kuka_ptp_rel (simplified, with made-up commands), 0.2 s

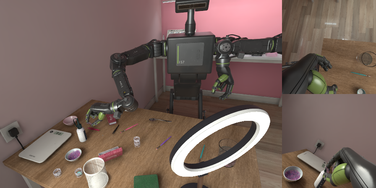R joints 89 37 -116 70 34 -105 130, 585 -476 152, 14 -59 -80, -2 -80 59, 5, tips 15 33 125, 15 62 126, 6 44 72, -10 41 65, -21 39 58. L joints 101 44 -90 128 -89 93 23, 401 126 227, 43 -48 -77, 29 -73 62, 47, tips 15 -16 124, 24 -77 125, 6 -78 125, -10 -40 66, -21 -39 59. Torso joints 375. Base. Camera 1182 -55 621, -87 -23 -45, -21 97 -8

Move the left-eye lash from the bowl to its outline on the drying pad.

R: PTP_REL {A1 -0.24, A2 -0.28, A3 0.00, A4 -0.82, A5 0.05, A6 0.51, A7 -0.24}
R: GRIP(0.0)
L: PTP_REL {A1 -0.10, A2 -0.36, A3 -0.10, A4 -0.54, A5 -0.06, A6 -0.01, A7 -0.20}
L: GRIP(46.6)
SET_base({forward -48.2, left 27.1, turn_left 0.11})
